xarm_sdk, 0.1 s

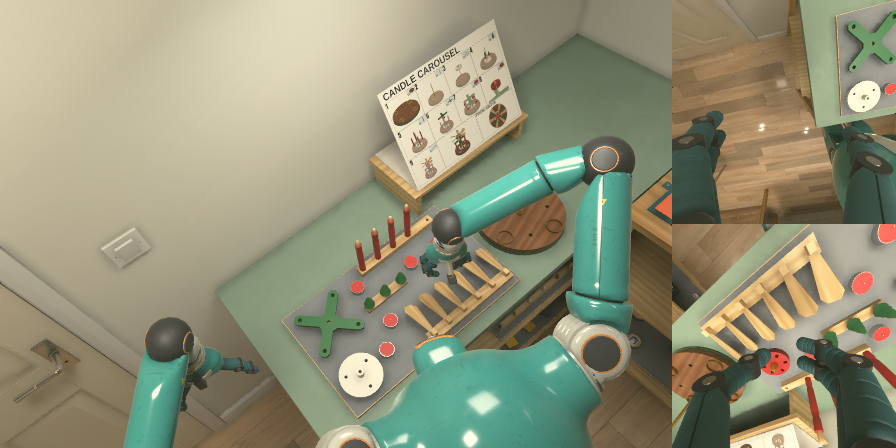R 372 -141 166, 15 -6 -99, 29 96 -2, 28, tips 0 -23 145, 12 22 147, -12 22 146. L 270 418 314, 1 1 -100, 0 -100 -1, 126, tips 0 75 145, 12 -74 147, -12 -74 147. Base. Camera -161 193 1286, 56 -11 -82, -38 -92 -14
right.set_servo_cartesian([372.2, -140.7, 166.2, -178.9, 9.1, 163.4])
right.set_gripper_position(188)
right.move_thumb(0.0, -23.2, 145.4)
right.move_index(11.5, 21.6, 146.6)
right.move_middle(-11.5, 22.0, 146.4)
left.set_servo_cartesian([269.7, 418.2, 313.8, -179.6, -0.4, 0.0])
left.set_gripper_position(850)
left.move_thumb(0.0, 75.1, 145.4)
left.move_index(11.5, -74.0, 146.6)
left.move_middle(-11.5, -74.0, 146.6)
base.move(0.0, 0.0, 0.0)

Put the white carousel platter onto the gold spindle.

right.set_servo_cartesian([351.5, -91.5, 153.3, -179.3, 10.1, 163.8])
right.set_gripper_position(190)
right.move_thumb(0.0, -23.3, 145.1)
right.move_index(11.5, 21.7, 146.5)
right.move_middle(-11.5, 21.9, 146.4)
left.set_servo_cartesian([269.8, 418.1, 313.6, -179.6, -0.4, 0.0])
base.move(0.1, 0.1, 0.0)
